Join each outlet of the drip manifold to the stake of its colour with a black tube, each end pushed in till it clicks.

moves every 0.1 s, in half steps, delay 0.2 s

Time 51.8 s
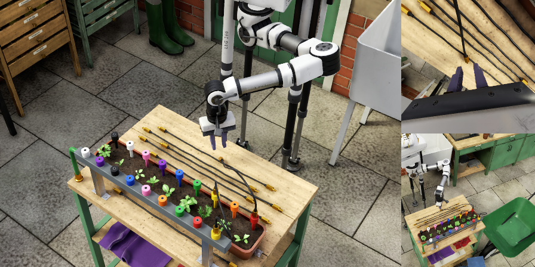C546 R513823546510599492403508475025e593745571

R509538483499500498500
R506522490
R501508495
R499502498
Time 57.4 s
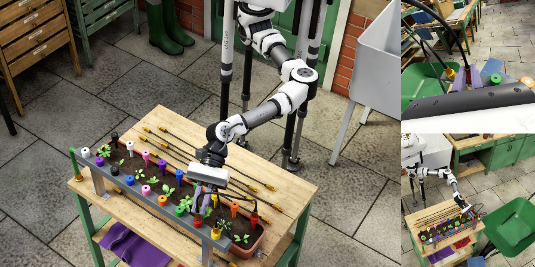C546 R495780449474544414404499529013e577760561

R500518496502500499500
R500526496503500498500
hold
R500522496
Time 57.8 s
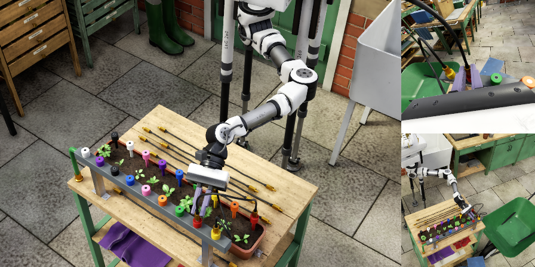C546 R495782450474544414404499529013e577761561

R500520496
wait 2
R500526496506500499500
R500532496508500498500
R499534498
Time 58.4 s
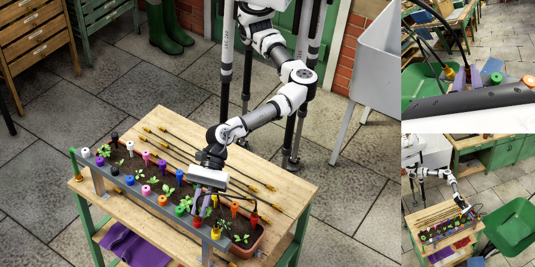C546 R495782450474544414404499529013e577761561

R499536498
R499534498508498498500
R500534496
R500536496
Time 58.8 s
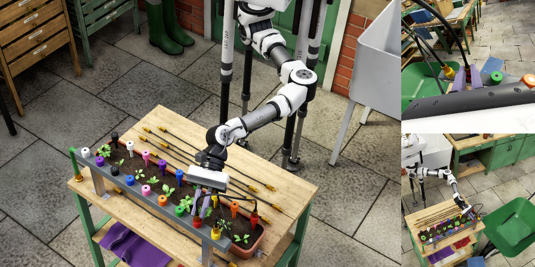C546 R495783450474544414404500529013e577762561

R500536496511500498500
R500538496
hold
R500540496
